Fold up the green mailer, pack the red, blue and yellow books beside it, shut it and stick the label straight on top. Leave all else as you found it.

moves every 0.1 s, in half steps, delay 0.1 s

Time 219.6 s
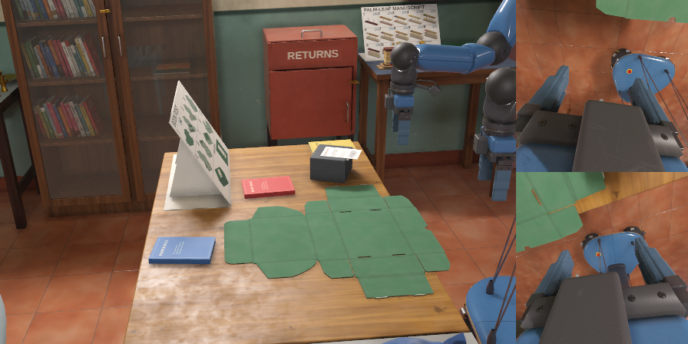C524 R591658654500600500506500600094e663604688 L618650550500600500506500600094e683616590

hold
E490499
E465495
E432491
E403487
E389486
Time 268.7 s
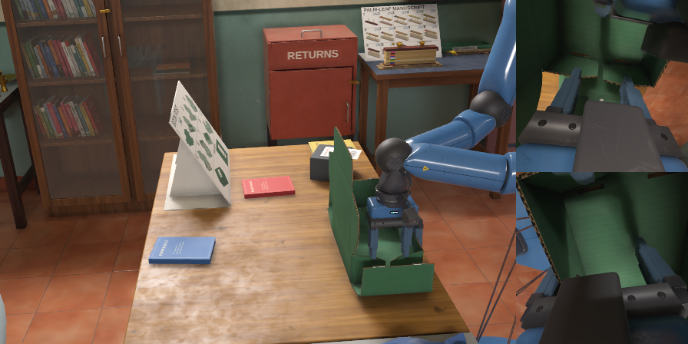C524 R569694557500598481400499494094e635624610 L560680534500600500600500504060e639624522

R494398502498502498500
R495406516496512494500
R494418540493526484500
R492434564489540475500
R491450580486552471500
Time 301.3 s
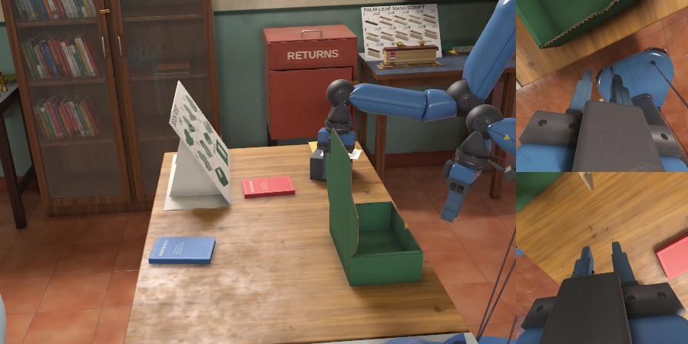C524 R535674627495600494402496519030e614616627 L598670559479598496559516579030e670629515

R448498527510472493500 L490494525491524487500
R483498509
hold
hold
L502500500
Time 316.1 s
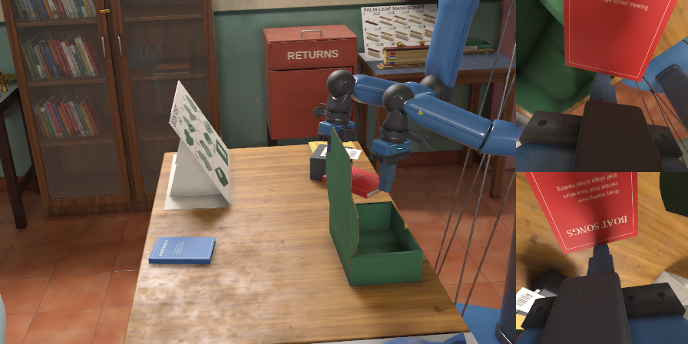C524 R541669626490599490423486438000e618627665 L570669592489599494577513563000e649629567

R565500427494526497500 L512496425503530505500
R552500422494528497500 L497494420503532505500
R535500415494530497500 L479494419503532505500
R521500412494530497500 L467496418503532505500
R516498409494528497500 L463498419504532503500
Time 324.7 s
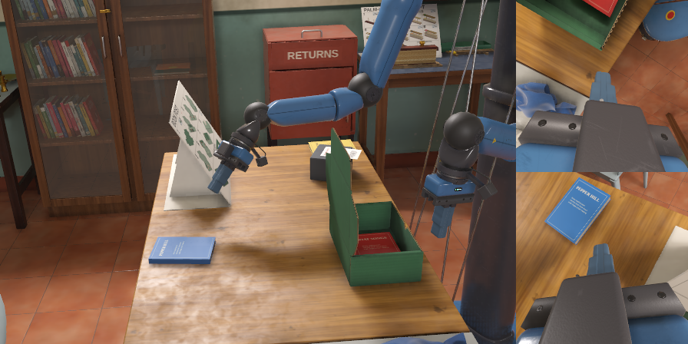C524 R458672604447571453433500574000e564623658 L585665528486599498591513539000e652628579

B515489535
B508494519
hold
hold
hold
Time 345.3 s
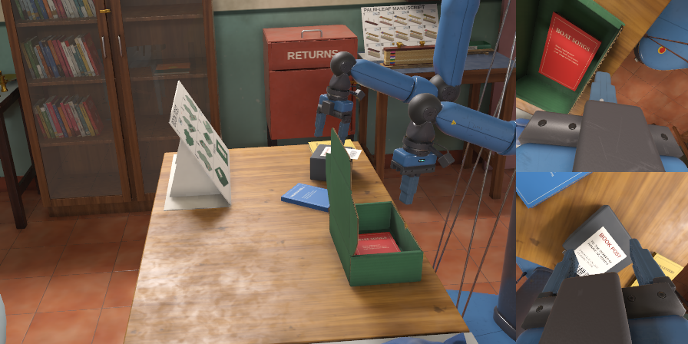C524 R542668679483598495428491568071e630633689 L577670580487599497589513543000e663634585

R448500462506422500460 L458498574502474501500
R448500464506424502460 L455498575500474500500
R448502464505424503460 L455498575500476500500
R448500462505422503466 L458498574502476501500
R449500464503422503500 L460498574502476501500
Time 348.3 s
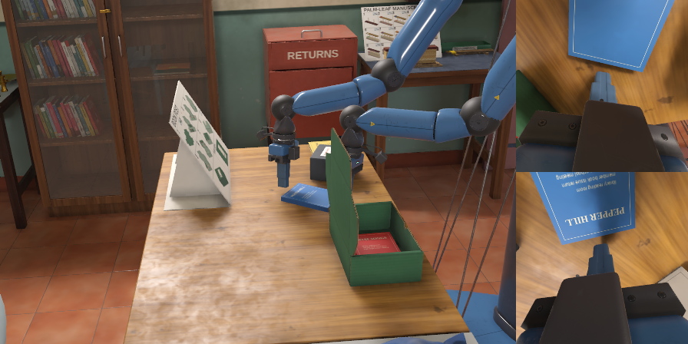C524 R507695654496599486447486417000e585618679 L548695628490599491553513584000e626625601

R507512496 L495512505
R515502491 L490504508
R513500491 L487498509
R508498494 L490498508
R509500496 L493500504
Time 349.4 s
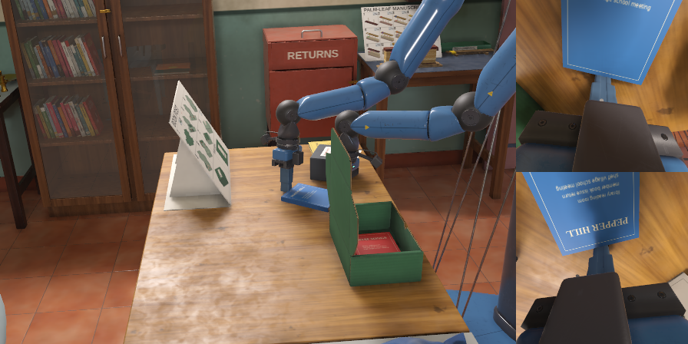C524 R509696653494599487447486417000e588620678 L546697629491599490553513584000e623622603

R512454495 L490446508
R512432495 L490424508
R512424493 L490414506
R515424491497500495500 L491414502503502505500
R525430482497504495500 L499420487503506505500
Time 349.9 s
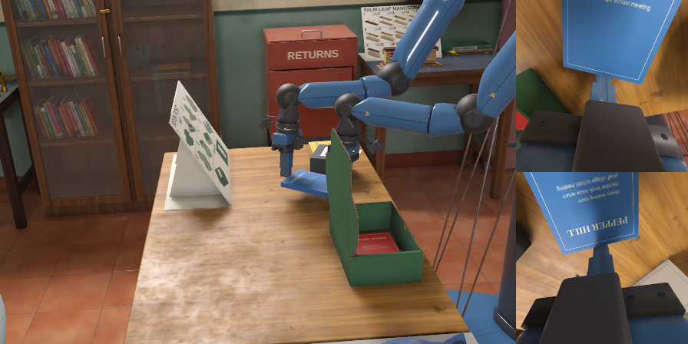C524 R509680653493599487446485417000e591621679 L546681629491599490553513584000e624623602

R541440469497510495500 L510430471503512505500
R557462455500516494500 L521452450503518505500
R571484442498520493500 L528474433503522505500
R576498437497520495500 L532488426503524505500
R576502437497520495500 L533492428503524505500
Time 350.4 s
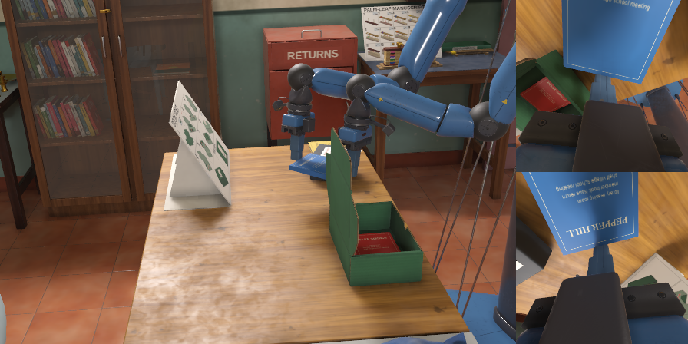C524 R520668644492599488435485426000e601626676 L554669615490599491565513575000e635629594

R575502435497522495500 L533494430503524505500
R575502435495522495500 L530494431503524505500
R577502435495522495500 L530494431503524503500
R577502433497522495500 L530494431503526503500
R574500430497522497500 L528496431503526505500
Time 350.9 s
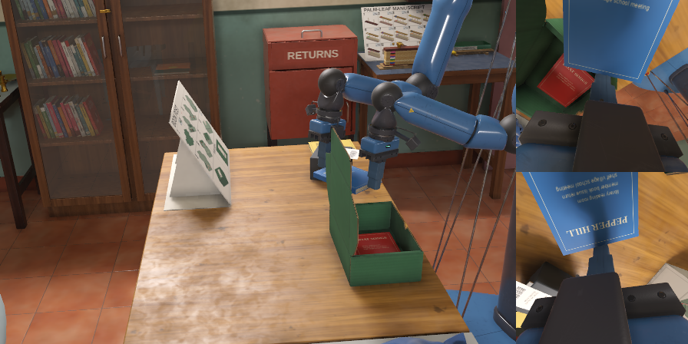C524 R538669629489599490420485442000e612629674 L565669594489599494579512560000e649633586

R571500426495522497500 L523496429503526505500
R558500420495524497500 L509496426503528505500
R545500415495524497500 L496496422503528503500
R534500410493524496500 L484496419503528503500
R526498408493526496500 L476496419505530503500
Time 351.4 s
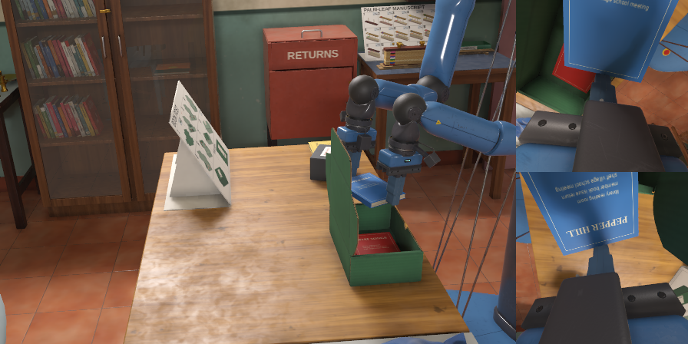C524 R552669611487599493408485462000e615629668 L569669571488599497591513539000e652633583

R525496405495526497500 L476498419505530503500
R525496403494526498500 L477498422503530503500
R523494403492526500500 L477498422503530503500
R522492407492524500500 L479498430506528502500
R515494436494514498500 L487498462504518501500
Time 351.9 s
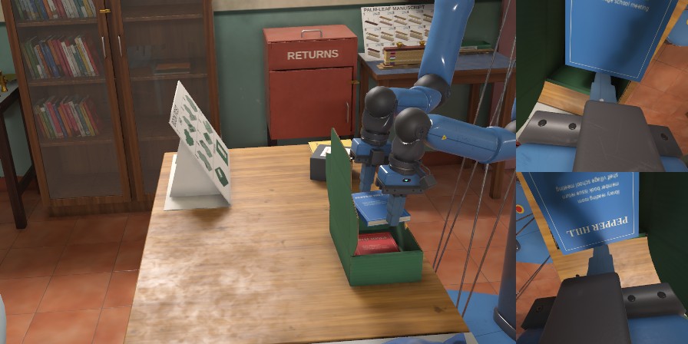C524 R557670590486599497402485488000e611623655 L563669546486599501598513514000e641631575

R506494469 L495498497504508501500
R502492484492500500500
hold
hold
hold
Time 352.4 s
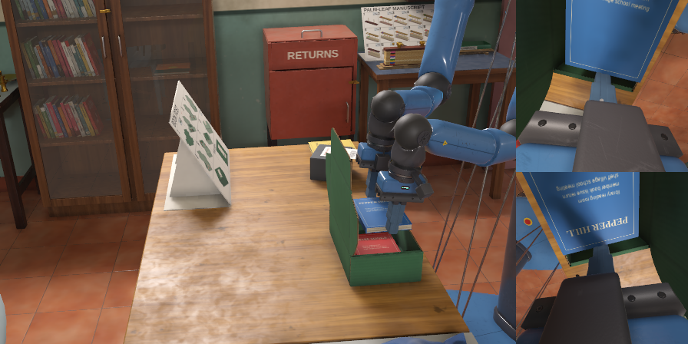C524 R559670586486599497401486493000e611623653 L562668542486599501599513509000e640630574

hold
hold
hold
hold
R496522482 L495528517
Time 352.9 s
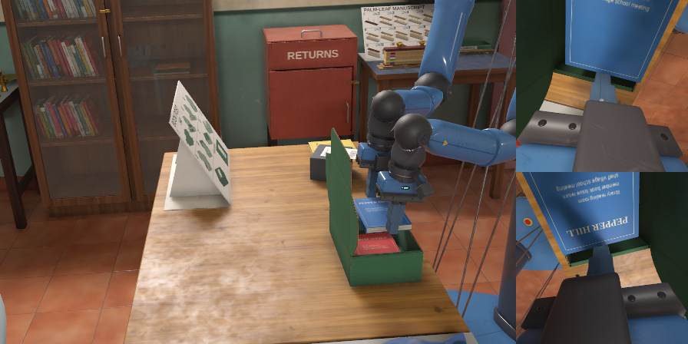C524 R559670586486599497401486492000e611623653 L562669541486599501599513509000e640630574

R493550478 L493556519
R495556478 L495564519
R498548477 L497560518
R500546477 L501558519
R501544480 L503554519
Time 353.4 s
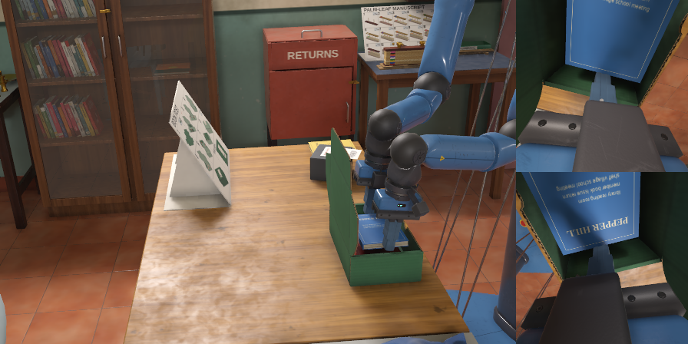C524 R557682586486599498401486492000e611622653 L561681541486599500599514509000e641631575

R501530480 L503542521
R499514479 L501526519
R500508477 L501520519
R499508479 L502518517
R500504485 L503512513
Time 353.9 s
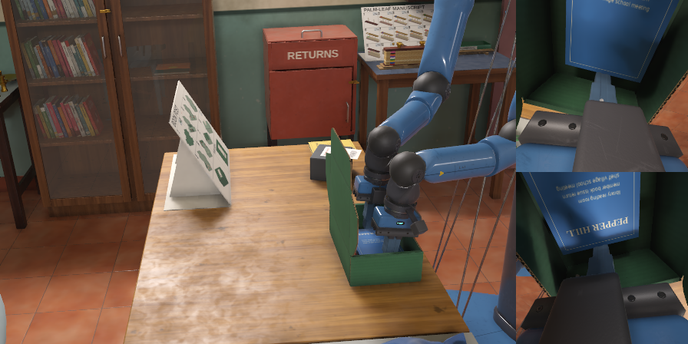C524 R557692586486599498401486492000e610622652 L561691541486599500599514509000e642631575

R500504492 L502508507
R500504500 L502506499
R498502506 L504504493
L502498492
hold
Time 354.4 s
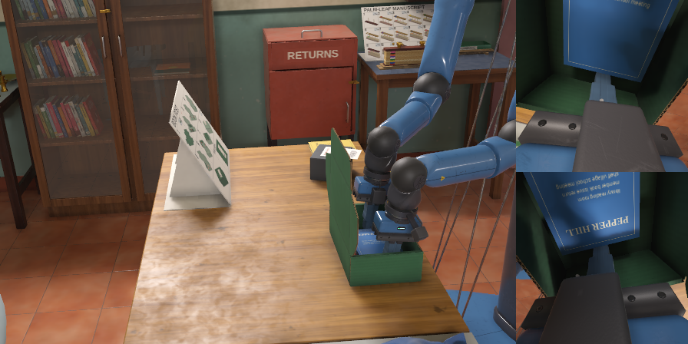C524 R557692586486599495401486492000e611623654 L561692540486599503599513509000e641630574

R501500502
L500500500
R499494502 L500494500
R499462502 L498464499
R501428502501498498500 L498430499499502502500
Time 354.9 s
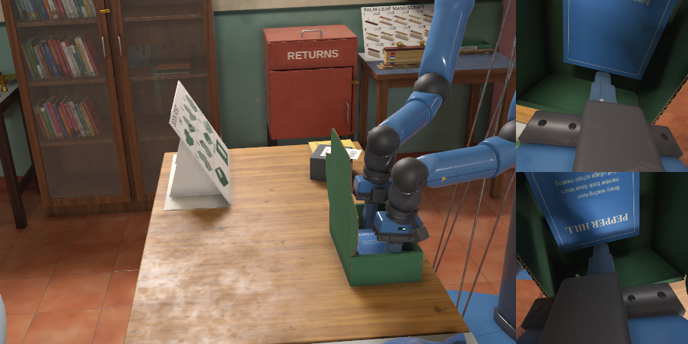C524 R557691587486599494401486492000e611624655 L561690540486599503599513509000e641630574

R502414501 L499414502
R500418506 L502418509
R500440539 L500442539
R499466574 L500466572
R499478591 L501476591
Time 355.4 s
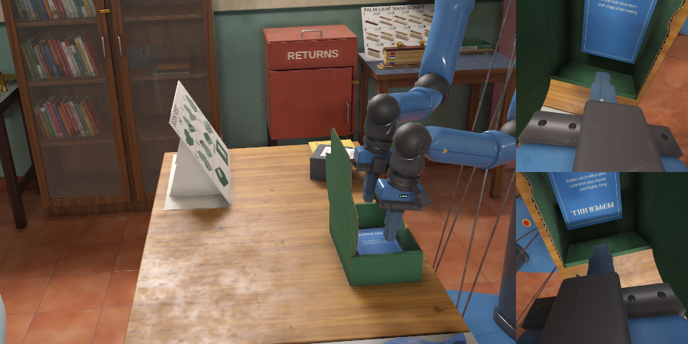C524 R557671592487599494401486491000e613626661 L561672546485599503599515508000e642631576

R500478595 L500476595
R500478593 L500478593
R501478591 L501478589
R501478591 L501478589
R499478591 L501478589
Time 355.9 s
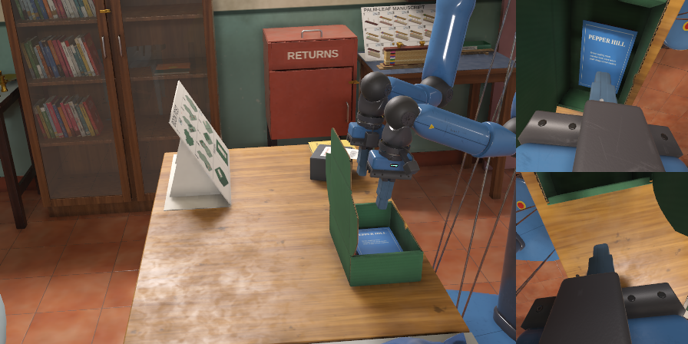C524 R557665618487599494401486491000e621631675 L561665571485599502599514508000e645632582

R499478591 L501478591
R500480587 L500480585
R500488554 L499486551
L500494516
R500500500
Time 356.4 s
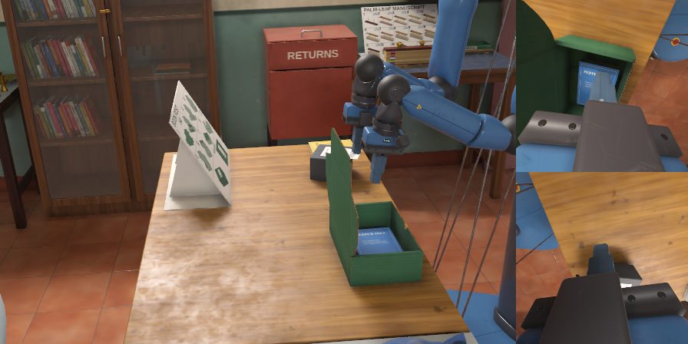C524 R557660637487599494401486491000e625633682 L561660591485599502599514508000e644632586

hold
hold
L499500502
B500500498
B500500492
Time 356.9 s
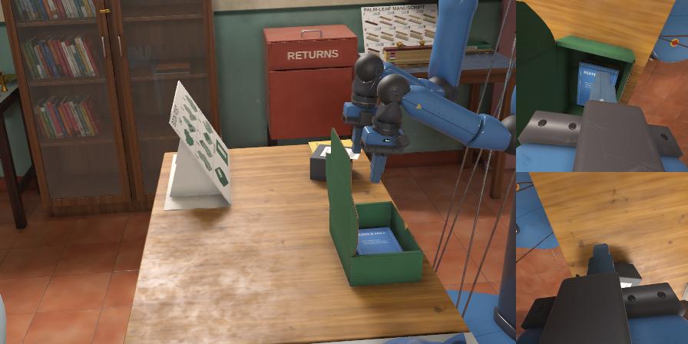C524 R557660637487599494401486491000e625633682 L561660590486599503599514508000e644632585

B500500483
B500500474
B500501465
B500501457
B500501449
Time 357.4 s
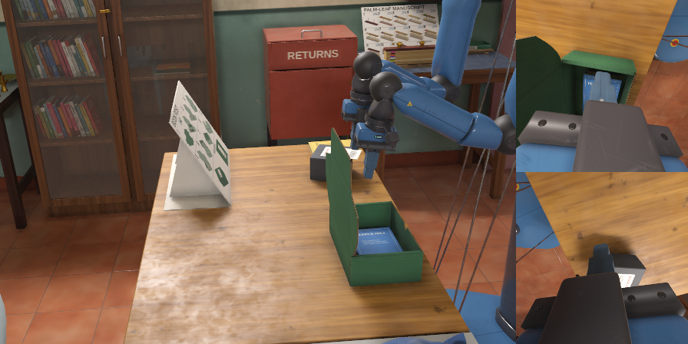C524 R557660647486599496401486501000e630633687 L557660600486599505599514498000e638632588

B500501443
B500501437
B500501431
B500501426
B500501424
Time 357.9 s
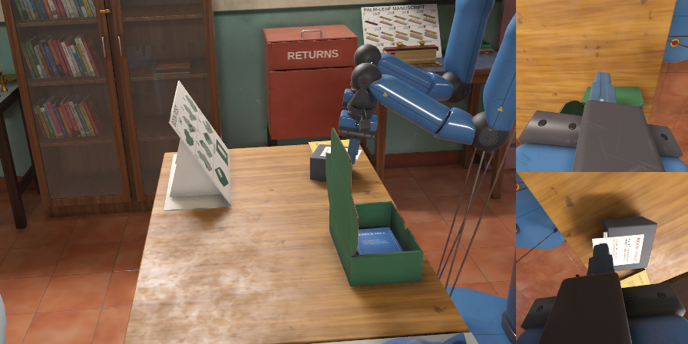C524 R561660670486599499403486521000e640633693 L551660624487599507596514478000e628632595

B500501422
B500502420
B500502419
B500501420
B500501423
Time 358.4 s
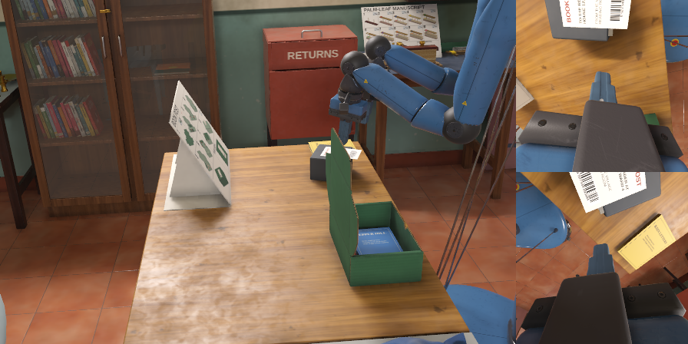C524 R574660700486599503414486549000e656633698 L551660659490599511585514450000e616632608

B500501426
B500501429
B500501434
B500501440
B500501447
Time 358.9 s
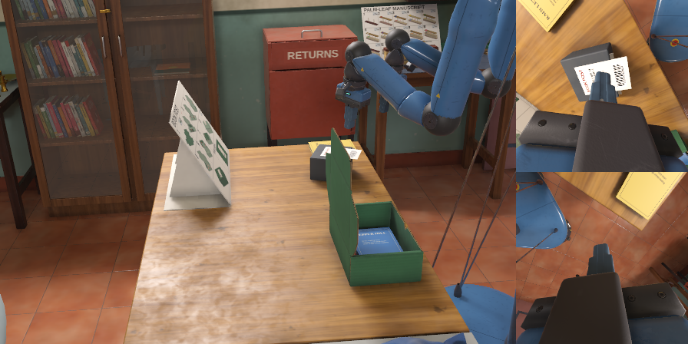C524 R596660725487599507433486573000e675633698 L562660693494599513566514427000e608632626

B500501454
B500501461
B500501470
B500500479
B500500488
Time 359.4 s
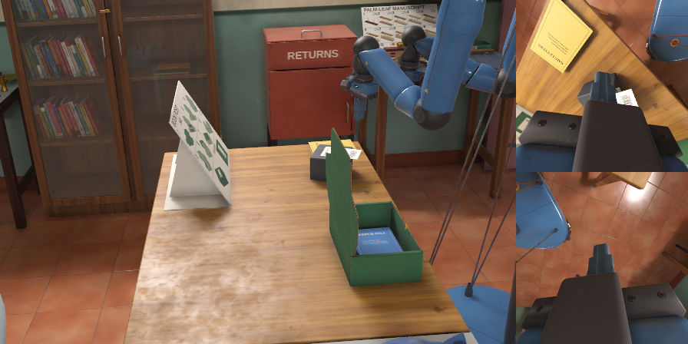C524 R609660734489599509445486582000e683633696 L571660708496599514555514417000e607632634

hold
hold
hold
hold
R500500500
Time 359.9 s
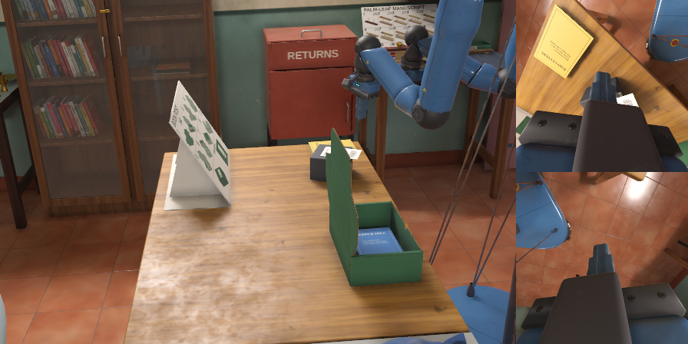C524 R611660735489599509446486583000e683633696 L572660709496599514553514417000e606632634

hold
hold
R473506502500510500500 L465506517500510500500
R448512503500522500500 L431512537500522500500
R435514505500526500500 L417514546500526500500
R435514505500526500500 L415514544500526500500
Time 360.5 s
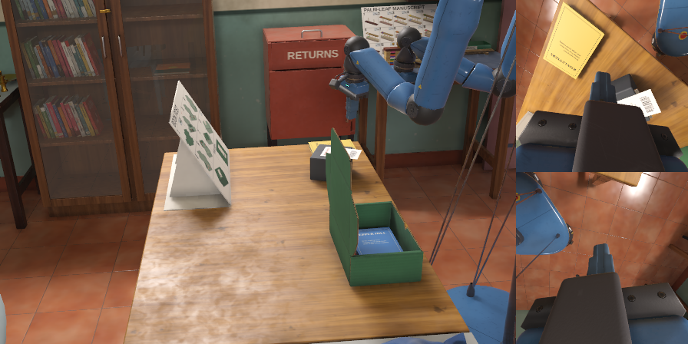C524 R602663736490599510457486589000e676631699 L560663716498599515542514410000e600629642

R436514504500526500500 L418514541500524500500
R439514504500524500500 L421512541501524501500
R441512502500524500500 L421510541501526501500
R439512504500526503500 L419512543500526503500
R438514505500526503500 L418514544500526503500
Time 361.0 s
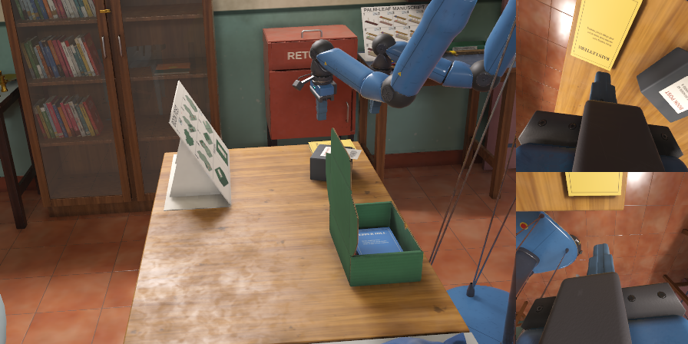C524 R586666737493599512477487596000e664628702 L540666726501599515522514403000e588622653

R442512504500522500500 L424512541500524500500
R465506503500514500500 L454506523500514500500
L485500508501504501500
R503498497
hold
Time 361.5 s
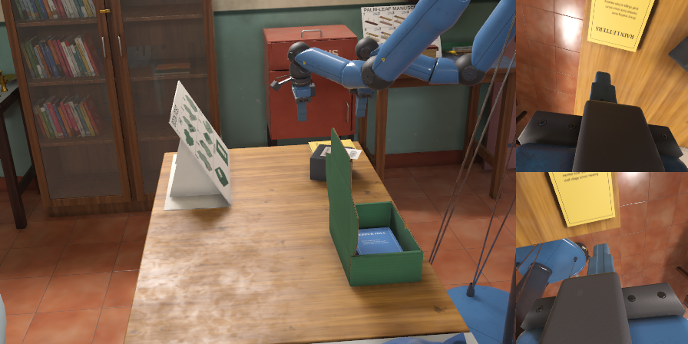C524 R576669737495599513491487599000e654624704 L527668733503599514508514401000e576612663

hold
L500500500
hold
R496500502
hold
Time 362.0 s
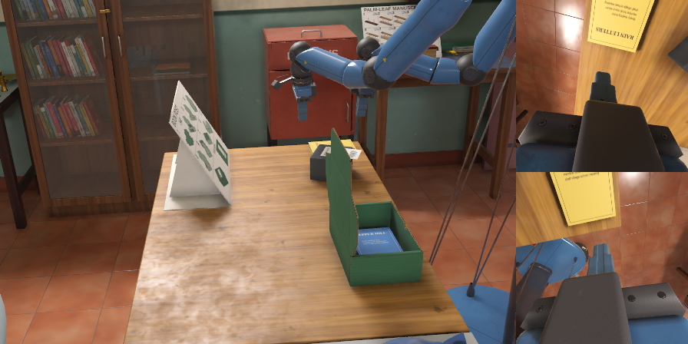C524 R576669737495599513491487599000e654624704 L527668733503599514508514401000e577612663

hold
hold
R504534498 L501534499
R505568494500502500500 L501570499500502500500
R505582494 L501582499
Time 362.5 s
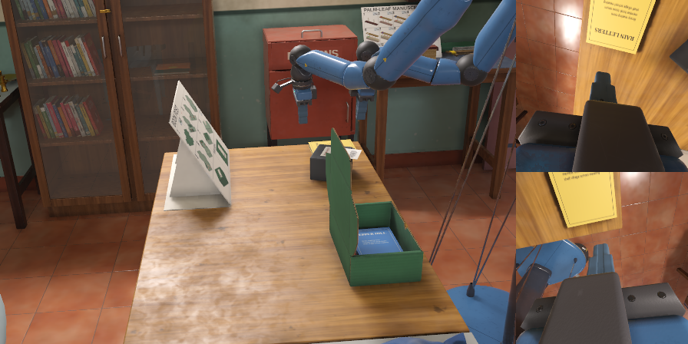C524 R577674737495599513491487599000e654624704 L527674732503599514508514401000e577612663

R503578494501502501500 L501578499
R503576497 L501576499
R501570499 L503570500
R501550499 L501550501
R499526499 L501526501
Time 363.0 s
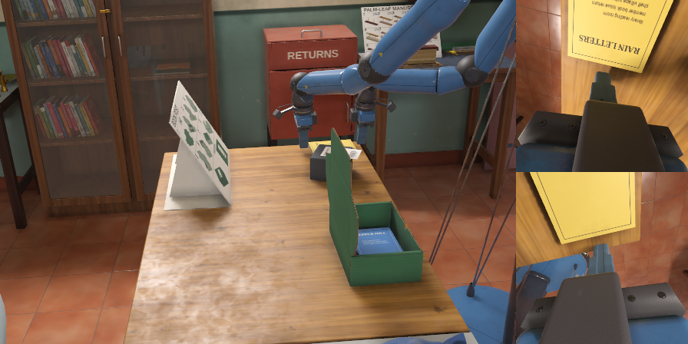C524 R577695736495599514493486599000e655624703 L528695732503599514508514401000e573607667

R492510500 L508510500
R484502499 L515502498
R486498498 L514498499
R491498497 L510498501
R490498499 L510500501
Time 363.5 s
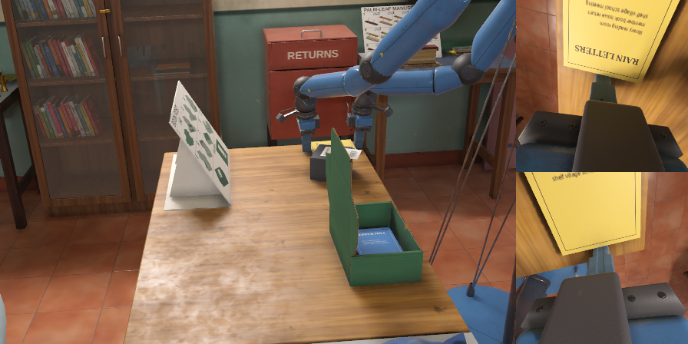C524 R574697736495599514493486599000e652623704 L530696733503599514508514401000e575608666

R489498500 L513502501
L514502499
R486494501
hold
hold
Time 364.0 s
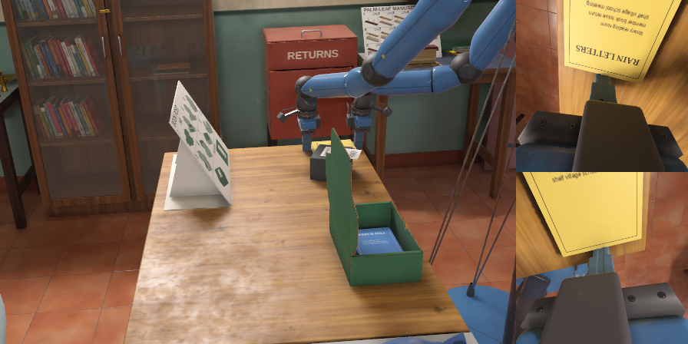C524 R574697736497599514493486599000e651622704 L530696733501599515508515401000e576610666

hold
R487486499 L513494498
R487472499 L513482498
R487450499 L514458499
R487430499 L514438499
R487420499 L514430499
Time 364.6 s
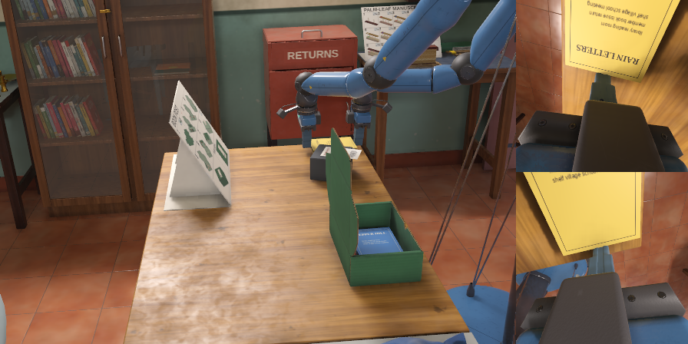C524 R574691736497599514493486599000e652623704 L530689733501599515508515401000e579613663

R490420499 L515430498
R496422499500494506500 L524432492500498494500
R507430498500490506500 L535440486498492493500
R528446496500482506500 L557456474498484493500
R546464494499474504500 L578474463500478494500
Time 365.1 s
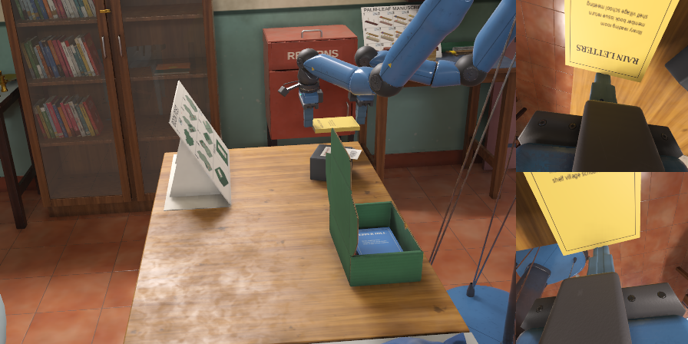C524 R577672736496599514488486598000e657625703 L533671730500599515513514402000e584618657

R555480494499470504500 L590488456500474494500
R555490494500468506500 L592498454500472494500
R553496492500468506500 L593502456500472494500
R551496490499468504500 L593502456500472494500
R551496490499468504500 L593502458500472494500
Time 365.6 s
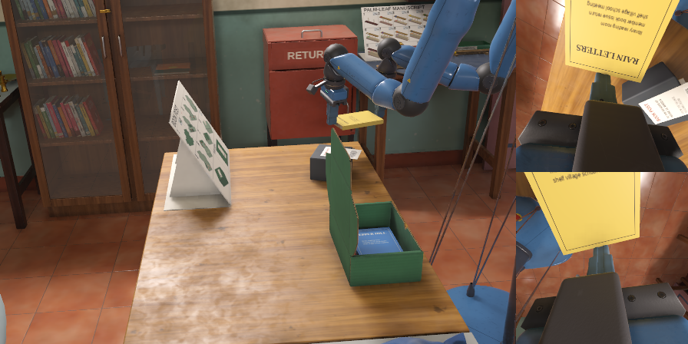C524 R595669735493599512461486591000e673631699 L554668718496599514539515409000e600629642

R552496488499468504500 L595502460503472494500
R550496487499468504500 L596500461503470494500
R546496486497470506500 L591500464503472494500
R524496486497482506500 L560500479501484496500
R500496492
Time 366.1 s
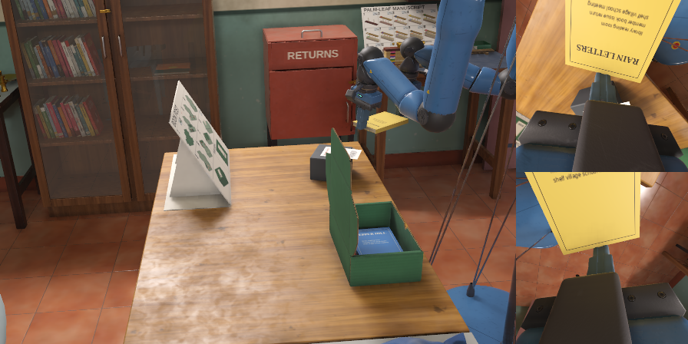C524 R610669733490599509440486579000e685633695 L574669707492599513561515422000e610633629

hold
hold
hold
L512496508
L512496508504502496500
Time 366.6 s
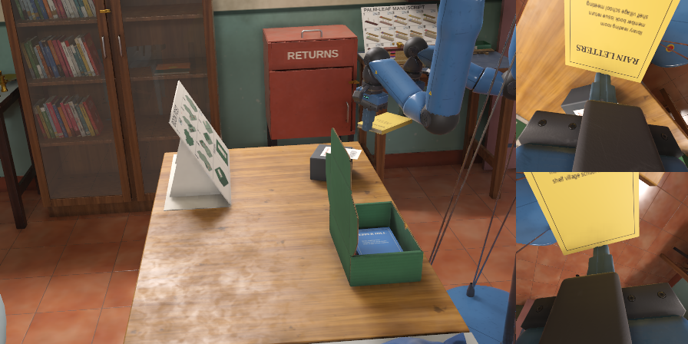C524 R611669733490599509438486578000e686633694 L576669705492599512563514423000e610633627

R491496492 B500500502
B499500509
B499501518
B499501528
B498501537
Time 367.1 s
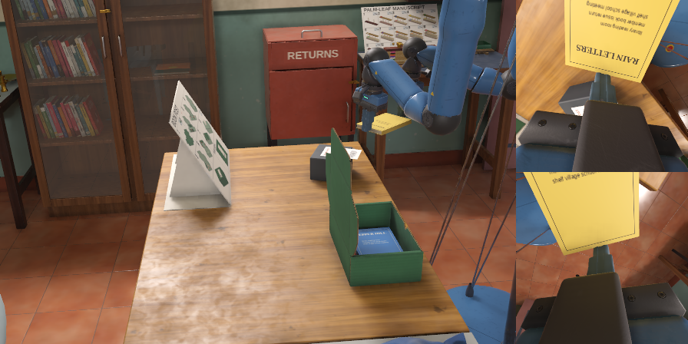C524 R608669731489599509435486575000e683633695 L574669702492599512565514426000e611633624

B497501546
B497501554
B496501561
B496502566
B496502571
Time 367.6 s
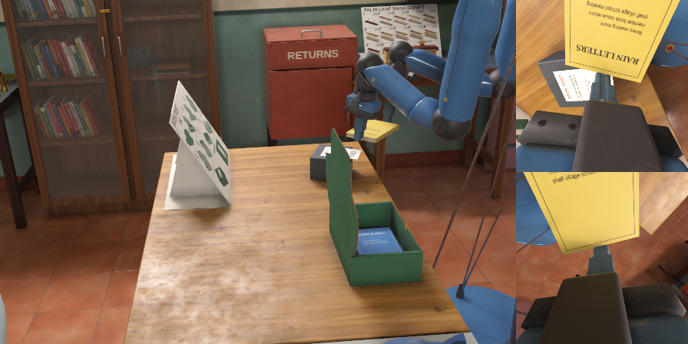C524 R591669715488599507422486561000e672633695 L564669680490599510579514440000e617633610

B496501575
B495501579
B495502580
B495502579
B496502578
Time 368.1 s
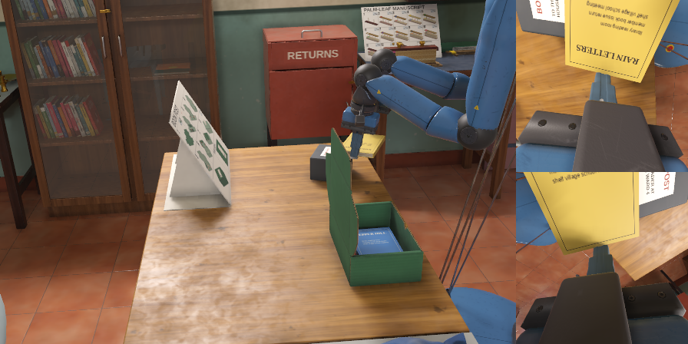C524 R575669690487599503409486538000e660633693 L558669649488599507592514463000e626633597

B496502576
B496502572
B496501567
B496501562
B497501555
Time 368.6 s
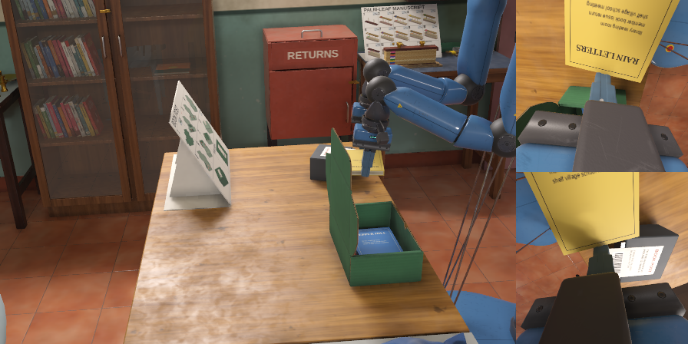C524 R565669657486599499401486508000e644633685 L562669613486599503599514493000e643633583

B497501548
B498501539
B498501530
B499501521
B499500511
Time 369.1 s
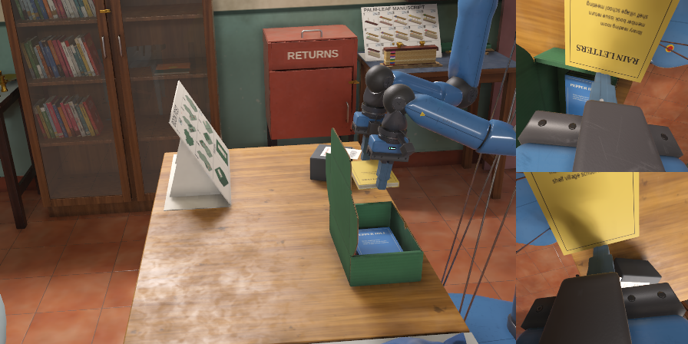C524 R564669640486599497401486493000e639633680 L568669596486599501599514508000e652633579

hold
hold
hold
hold
hold
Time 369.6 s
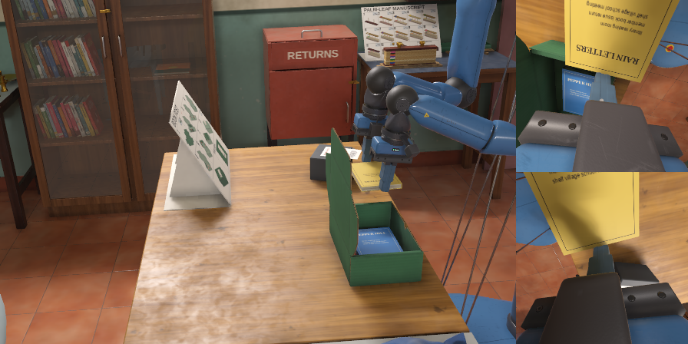C524 R564669639486599497401486492000e639633680 L568669595486599500599514509000e652633579

R500496451 L497498481
R499496417 L493498452
R495496402 L489496440
R492496399 L488496437506502503500
R492494399 L486496437
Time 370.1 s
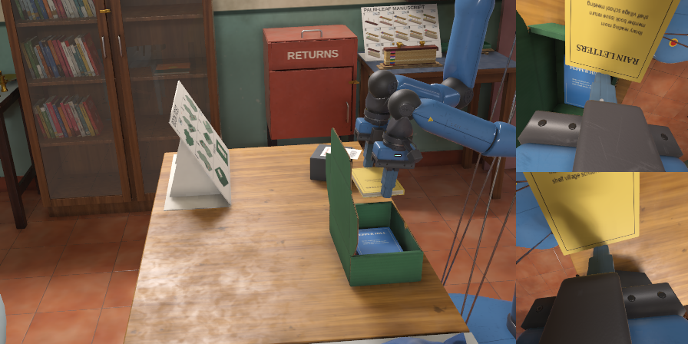C524 R564669626486599498401486492000e632632673 L567669581486599500599514509000e652633578

R491494401 L486498437
R491492401 L487496439
R491492401 L487496439
R492492399 L488498437
R492494399 L488500437506504501500
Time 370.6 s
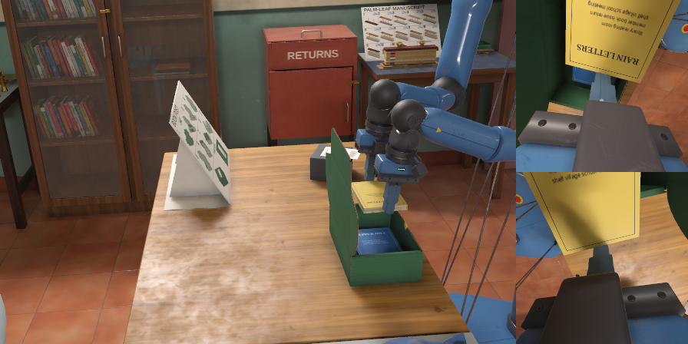C524 R561669604486599498401486492000e623627660 L564668560485599500598515509000e648632574

R492496399 L488502437
R491502405 L489508442
R495524428 L492532464
R499546453 L495556491
R503558470 L499566508
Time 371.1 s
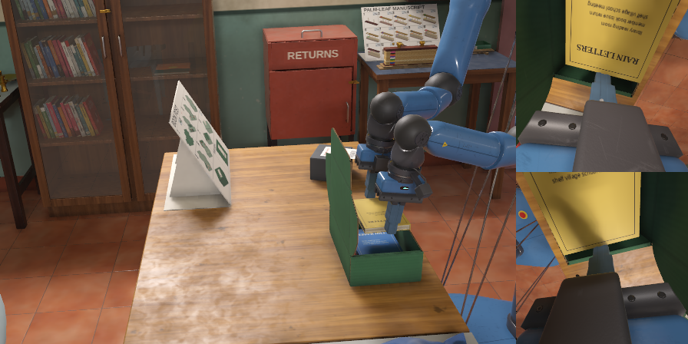C524 R558675586486599498401486492000e617622649 L562673542485599500599515509000e644631570

R502558478 L500566514
R501540480 L499548516
R501520480 L499528516
R501510480 L499520516
R501508482 L501518516
